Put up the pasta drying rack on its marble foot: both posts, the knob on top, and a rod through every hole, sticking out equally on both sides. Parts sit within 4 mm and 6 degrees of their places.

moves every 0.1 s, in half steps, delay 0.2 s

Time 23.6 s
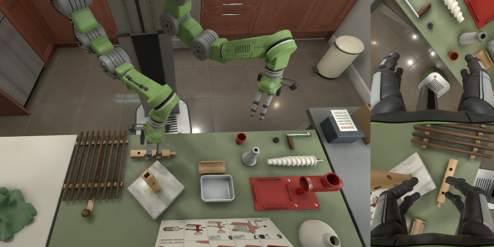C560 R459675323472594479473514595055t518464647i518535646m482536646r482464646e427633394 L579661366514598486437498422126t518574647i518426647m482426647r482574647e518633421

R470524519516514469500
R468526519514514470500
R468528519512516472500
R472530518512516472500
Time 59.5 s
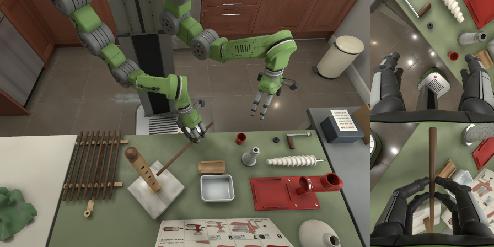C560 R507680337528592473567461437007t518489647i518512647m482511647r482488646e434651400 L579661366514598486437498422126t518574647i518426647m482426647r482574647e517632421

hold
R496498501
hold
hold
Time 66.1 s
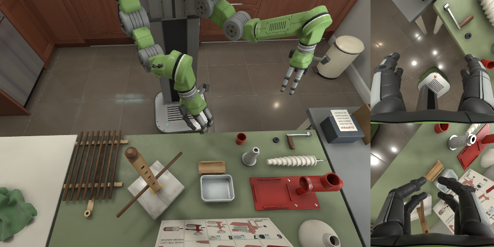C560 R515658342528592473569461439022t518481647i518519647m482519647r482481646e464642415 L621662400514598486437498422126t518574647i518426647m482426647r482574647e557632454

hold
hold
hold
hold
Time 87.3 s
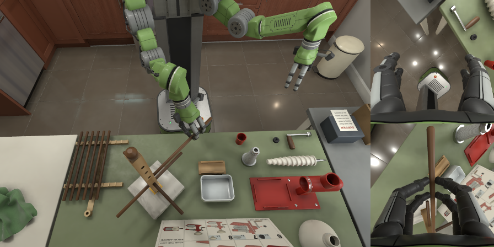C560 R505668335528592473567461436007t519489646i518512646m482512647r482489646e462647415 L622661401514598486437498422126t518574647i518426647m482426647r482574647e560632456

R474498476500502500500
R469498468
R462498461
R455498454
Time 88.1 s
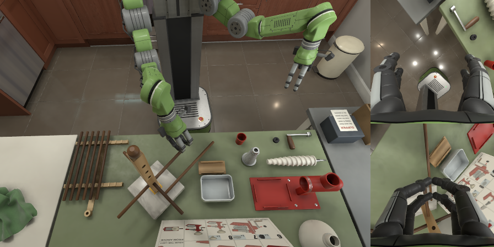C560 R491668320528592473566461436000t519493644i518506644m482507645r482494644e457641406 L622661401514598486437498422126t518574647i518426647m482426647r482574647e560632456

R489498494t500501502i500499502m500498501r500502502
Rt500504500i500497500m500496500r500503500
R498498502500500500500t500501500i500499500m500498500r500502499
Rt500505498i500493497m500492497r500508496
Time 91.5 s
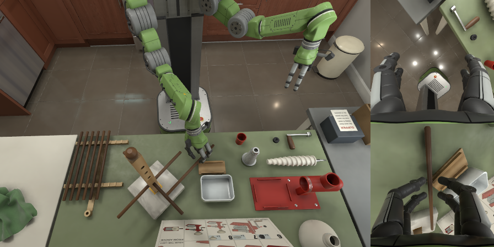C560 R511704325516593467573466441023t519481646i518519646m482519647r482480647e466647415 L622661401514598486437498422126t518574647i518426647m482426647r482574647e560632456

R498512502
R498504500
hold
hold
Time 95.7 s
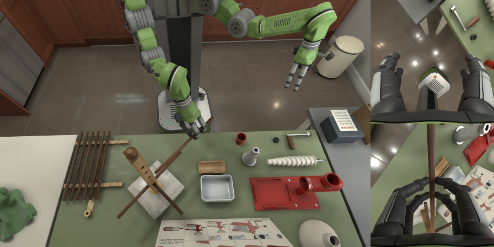C560 R506667336528592473566461436007t519488646i518512646m482511647r482488647e462647415 L622661401514598486437498422126t518574647i518426647m482426647r482574647e560632456

R489498496
R491498497
hold
hold
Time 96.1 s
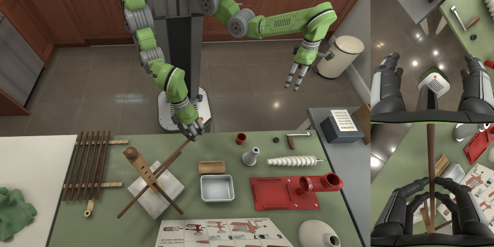C560 R504667334528592473566461436007t519488646i518512646m482511647r482488647e462646414 L622661401514598486437498422126t518574647i518426647m482426647r482574647e560632456

hold
R493500497
R489500492
R479500483
R472498476
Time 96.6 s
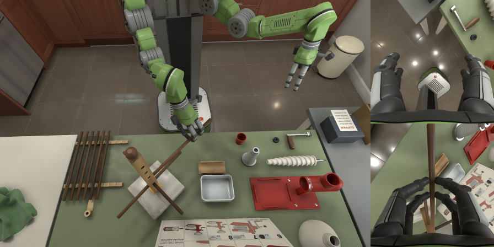C560 R503667333528592473566461436007t519488646i518512646m482511647r482488647e461646414 L622661401514598486437498422126t518574647i518426647m482426647r482574647e560632456

R465500467
R458500462
R453498456498500500500
R450498453
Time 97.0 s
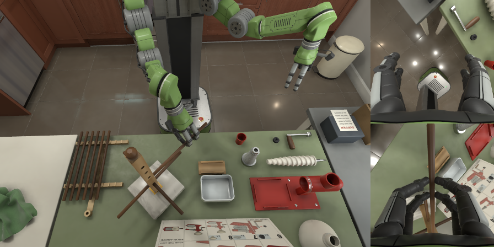C560 R497668327528592473566461436007t519488646i518512646m482511647r482488647e458643409 L622661401514598486437498422126t518574647i518426647m482426647r482574647e560632456

R450498451
R450498451
R450498451
R450498453
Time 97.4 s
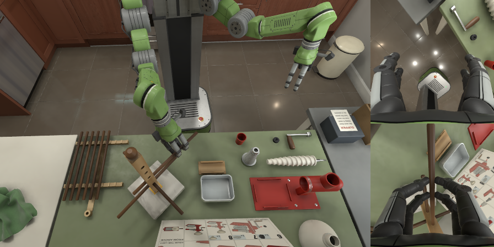C560 R486668315528592473567461437007t519488646i518512646m482511647r482488647e454638402 L622661401514598486437498422126t518574647i518426647m482426647r482574647e560632456

R453496458
R460498465
R474498476
R484498488
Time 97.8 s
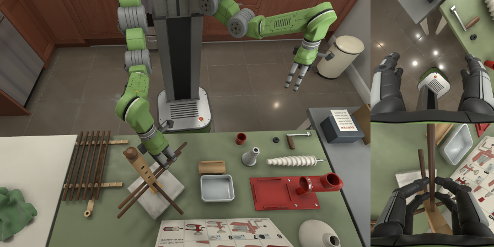C560 R477668306528592473567461437007t519488646i518512646m482511647r482488647e450632396 L622661401514598486437498422126t518574647i518426647m482426647r482574647e560632456

R493498497
hold
hold
hold
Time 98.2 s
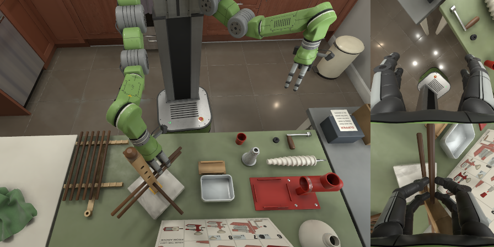C560 R474668303528592472567461437007t519488646i518512646m482511647r482488647e449630395 L622661401514598486437498422126t518574647i518426647m482426647r482574647e560632456

hold
Rt500503499i500496498m500495498r500506498
Rt500499500i500499500m500499500r500501500
Ri500501500m500501500r500499500
Rt500498500i500502500m500501500r500498500
Rt500498500i500502500m500502500r500498500
Rt500497500i500503500m500503500r500497500
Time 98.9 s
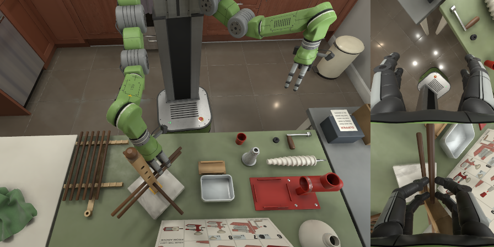C560 R474668303528592472567461437010t519487646i518513646m482513648r482487647e449631395 L622661401514598486437498422126t518574647i518426647m482426647r482574647e560632456

Rt500496500i500505500m500506499r500495499
hold
Rt500498500
Rt500499500
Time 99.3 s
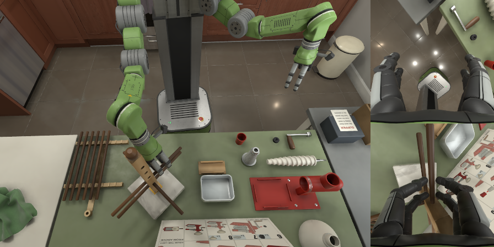C560 R474668303528592472567461437019t519482646i518517646m482517647r482482646e449631395 L622661401514598486437498422126t518574647i518426647m482426647r482574647e560632456

Rt500499500
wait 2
R497490507
R496480511500498502500
R491466520
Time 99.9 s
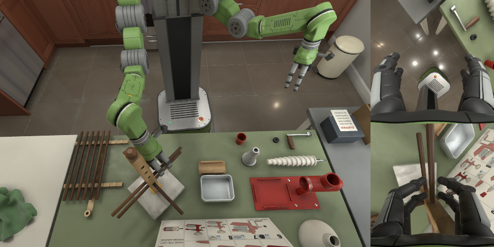C560 R474667303528592472567461437022t519481647i518519646m482519647r482481646e449631395 L622661401514598486437498422126t518574647i518426647m482426647r482574647e560632456

R482458531502498502500
R464460542505496505500
R447468552507492509500
R428476559510486515500
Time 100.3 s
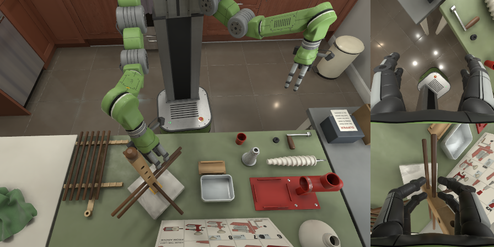C560 R470659309526593474569463438022t519481647i518519646m482519647r482481646e448632397 L622661401514598486437498422126t518574647i518426647m482426647r482574647e560632456

R416484561513482518500
R409492556513480520500
R406496550513478522500
R406504544516476526500
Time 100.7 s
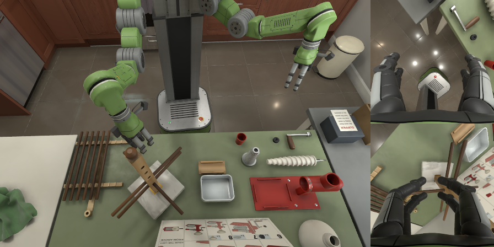C560 R451656323516597484581478446022t519481647i518519646m482519647r482481646e442632401 L622661401514598486437498422126t518574647i518426647m482426647r482574647e560632456

R406512536514474526500
R411520527514474526500
R418530522512474527500
R424542519510472527500
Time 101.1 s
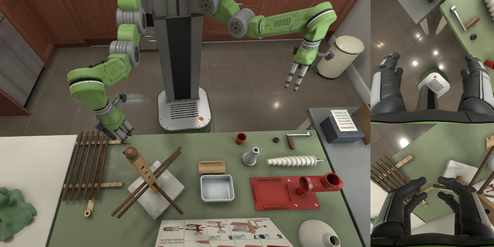C560 R431659331499600495592499461022t519481647i518519646m482519647r482481646e438627404 L622661401514598486437498422126t518574647i518426647m482426647r482574647e560632456

R428550517510472527500
R433560514508472527500
R439570513508472527500
R446580514506472525500
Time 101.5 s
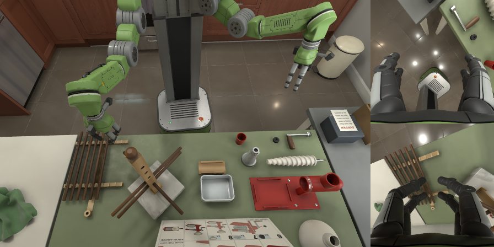C560 R417669334483599500597516479022t519481647i518519646m482519647r482481646e436631407 L622661401514598486437498422126t518574647i518426647m482426647r482574647e560632456

R451586513506474525500
R462586514503478522500
R473578510502484516500
R485558506501490510500
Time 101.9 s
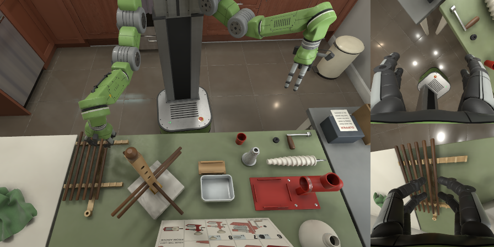C560 R406689336465594500594535500022t519481647i518519646m482519647r482481646e436641412 L622661401514598486437498422126t518574647i518426647m482426647r482574647e560632456

R495534505
R500514502
R500504502
hold
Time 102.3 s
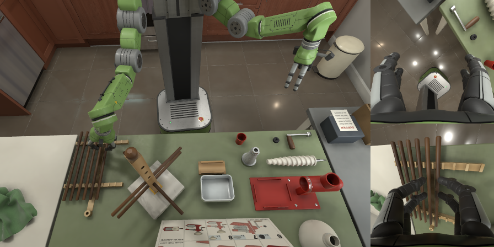C560 R404695337463593500593537503022t519481647i518519646m482519647r482481646e437645413 L622661401514598486437498422126t518574647i518426647m482426647r482574647e560632456

hold
R500506502498500500500
R500516502
R500528502
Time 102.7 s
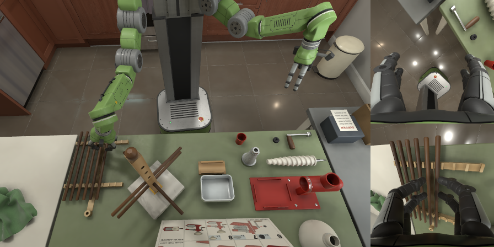C560 R404697337462593499593538503022t519481647i518519646m482519647r482481646e437645414 L622661401514598486437498422126t518574647i518426647m482426647r482574647e560632456

R500536500
R500536502498502500500
R500530502
R500520502
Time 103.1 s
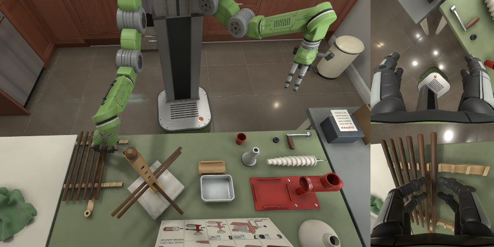C560 R404703337462593499593538502022t519481647i518519646m482519647r482481646e437647414 L622661401514598486437498422126t518574647i518426647m482426647r482574647e560632456

R500512502
hold
R498500502
hold
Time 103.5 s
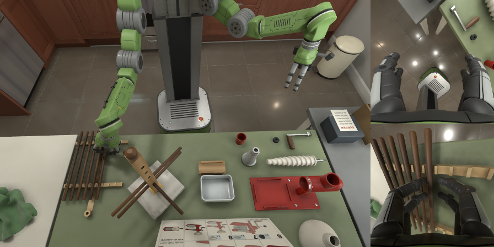C560 R405707337462593499593538502022t519481647i518519646m482519647r482481646e437647414 L622661401514598486437498422126t518574647i518426647m482426647r482574647e560632456

hold
R498498500t500503500i500498500m500497500r500502500
R496498501t500505500i500496500m500495500r500504500
R494500503i500496500
R494500503t500505500i500496500m500495500r500504500
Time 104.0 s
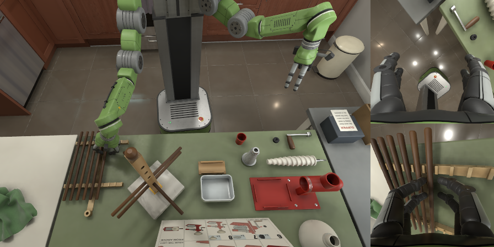C560 R404707337462593499593538502018t519483647i518517646m482517647r482482646e437647414 L622661401514598486437498422126t518574647i518426647m482426647r482574647e560632456

Rt500505500i500496500m500495500r500504500
Rt500505500i500496500m500495500r500504500
Rt499500500i500495500m500499500r500504500
Rt500499500i500501500r500501500
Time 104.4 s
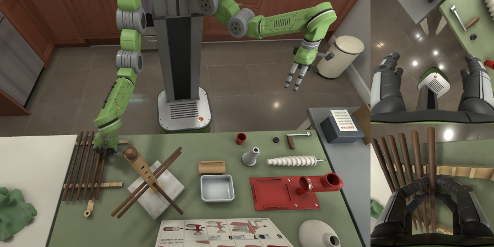C560 R403707337462593499593538502009t519488647i518513647m482513647r482487646e437647414 L622661401514598486437498422126t518574647i518426647m482426647r482574647e560632456

Rt500505498i500495498m500494497r500504498
Rt500509496i500491496m500489495r500509496
Ri500490496m500489496
R500490502i500490496
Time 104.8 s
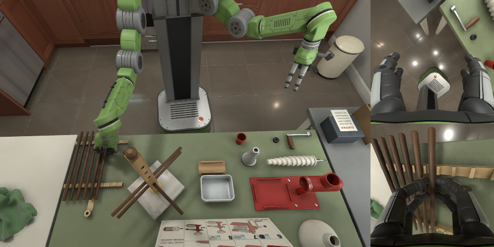C560 R403707337462593499593538502008t518489646i518513646m482512646r482488646e437647414 L622661401514598486437498422126t518574647i518426647m482426647r482574647e560632456

R500480502
R500462502500498500500t500507498r500509497
R500448502500496500500
R505434503500488500500
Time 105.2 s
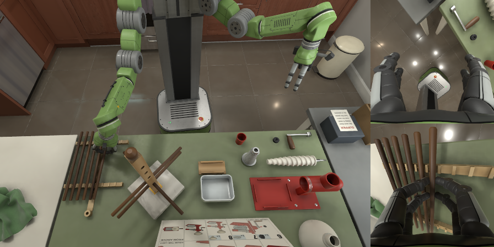C560 R404701337462593498592538503007t518489646i518513646m482511646r482488646e437647415 L622661401514598486437498422126t518574647i518426647m482426647r482574647e560632456

R509424507500480500500
R512420510500474500500
R514420510502468502500
R514424512502464502500
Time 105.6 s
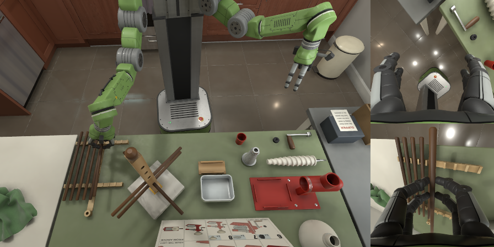C560 R406685338463592491591538518007t518489647i518513646m482511646r482488646e437646417 L622661401514598486437498422126t518574647i518426647m482426647r482574647e560632456

R514428512500464500500
R514432510500464500500
R516436510502464502500
R517438508502464502500
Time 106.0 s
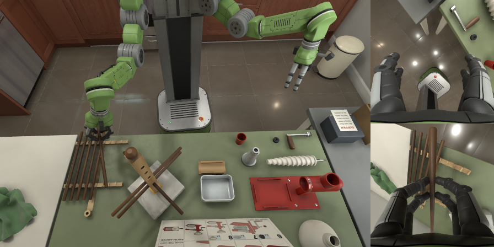C560 R409670340466592482582539542007t518489647i518513646m482511646r482488646e438643421 L622661401514598486437498422126t518574647i518426647m482426647r482574647e560632456

R521440503500466500500
R526442498500468500500
R529448494500470500500
R528460488500478500500
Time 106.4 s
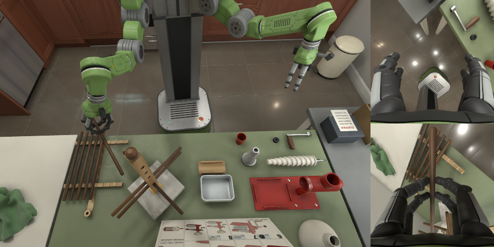C560 R414658340470592475570539559007t518489647i518513646m482511646r482488646e439639422 L622661401514598486437498422126t518574647i518426647m482426647r482574647e560632456

R526474484500488500500
R520488487500494500500
R511496492
R504498497
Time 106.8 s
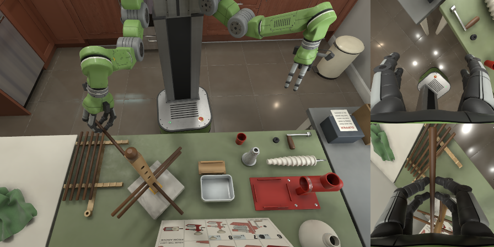C560 R420653336473592472563539567007t518489647i518513646m482511646r482488646e440636420 L622661401514598486437498422126t518574647i518426647m482426647r482574647e560632456

hold
R500500502
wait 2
R502498502
R506498501
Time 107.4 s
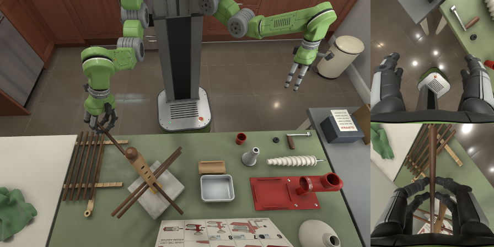C560 R420653336473592471563539567007t518489647i518513646m482511646r482488646e440635419 L622661401514598486437498422126t518574647i518426647m482426647r482574647e560632456

R510498500
R512498498
R512498496
R511498494
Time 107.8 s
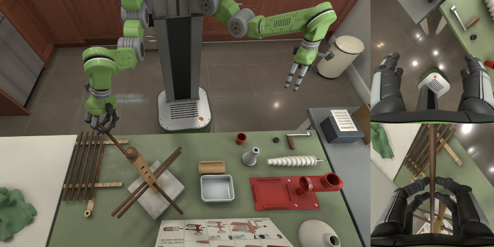C560 R422652335473592471563539567007t518489647i518513646m482511646r482488646e441635419 L622661401514598486437498422126t518574647i518426647m482426647r482574647e560632456

R509498495
R505498495
hold
R500498502
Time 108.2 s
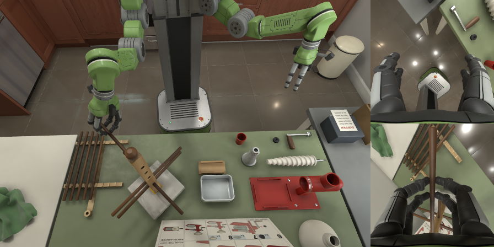C560 R424652333473592472563539567007t518489647i518513646m482511646r482488646e442635417 L622661401514598486437498422126t518574647i518426647m482426647r482574647e560632456

hold
hold
R504500497
R509500491
R515500482500498500500
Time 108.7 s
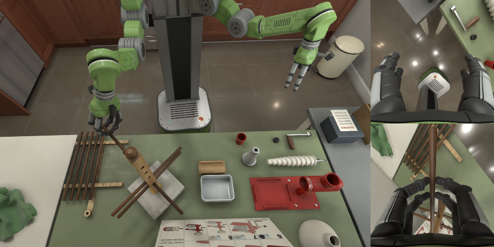C560 R425652333473592471563539567007t518489647i518513646m482511646r482488646e442635417 L622661401514598486437498422126t518574647i518426647m482426647r482574647e560632456

R522498472
R529498467500498500500
R537500462
R544500459498498498500
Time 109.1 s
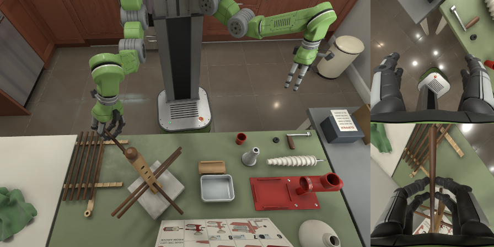C560 R431653326473592472562539568007t518489647i518513646m482511646r482488646e444632412 L622661401514598486437498422126t518574647i518426647m482426647r482574647e560632456

R548498456
R550498454
R550498454
R552498454498498500500
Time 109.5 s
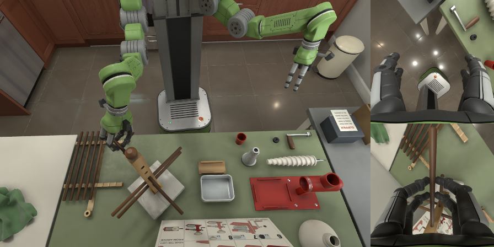C560 R440653317474592471562539569007t518489647i518513646m482511646r482488646e449628404 L622661401514598486437498422126t518574647i518426647m482426647r482574647e560632456

R550498454
R544498459
R537498466
R525498478
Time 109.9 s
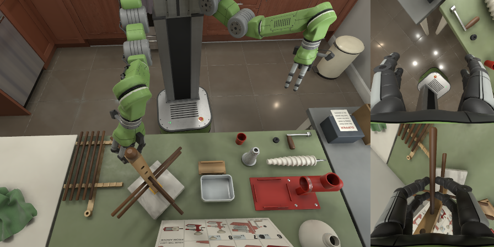C560 R451653307474592471561539569007t518489647i518513646m482511646r482488646e454622396 L622661401514598486437498422126t518574647i518426647m482426647r482574647e560632456

R513498490
R504498497
hold
hold
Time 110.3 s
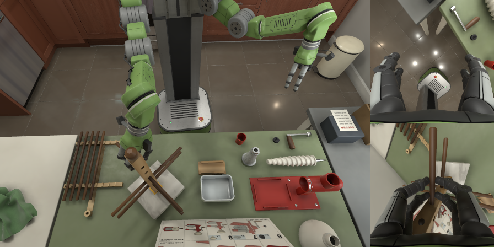C560 R455653303474592471561539569007t518489647i518513646m482511646r482488646e456619394 L622661401514598486437498422126t518574647i518426647m482426647r482574647e560632456

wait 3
R497498505
R495498505
R495498505t501507497i499490496m499491497r499509496
hold
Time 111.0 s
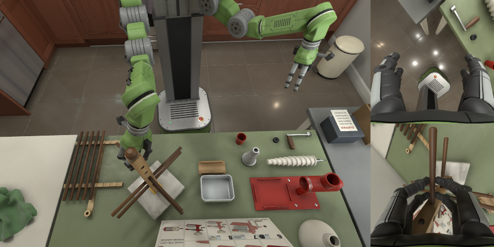C560 R454653303474592470561539569007t518489647i518513646m482511646r482488646e456619394 L622661401514598486437498422126t518574647i518426647m482426647r482574647e560632456

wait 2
Rt500504498i500495498m500495498r500505498
Rt499500500i500499500m500499500r500500501
Rt500499500i500501500m500501500r500499500
Rt500498500i500502500m500502500r500498500
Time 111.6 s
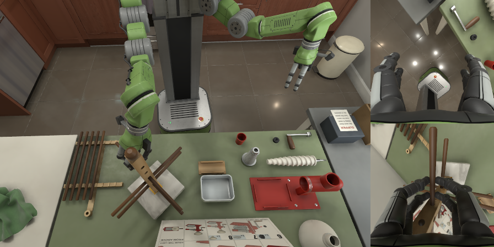C560 R454653303474592470561539569008t519489647i518513646m482512647r482488646e456619394 L622661401514598486437498422126t518574647i518426647m482426647r482574647e560632456

Rt500498500i500502500m500502500
Rt500497500i500503500m500503500r500497500
Rt500494500i500505500m500506500r500494500
Ri500503500r500496500
